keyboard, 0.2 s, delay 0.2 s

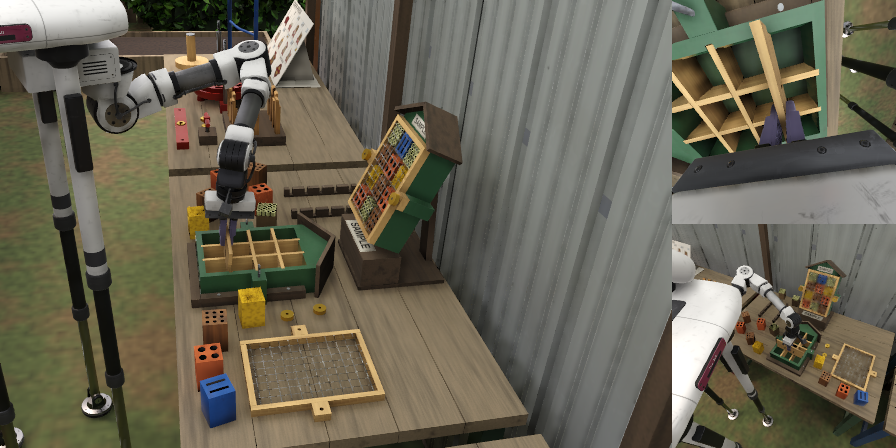R -207 867 1381, -10 99 3, -97 -9 -23, 7. Base. Camera 1730, 3 51 86, 100 -6 0

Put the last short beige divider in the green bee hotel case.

> f4 s1 k1 l1 x7
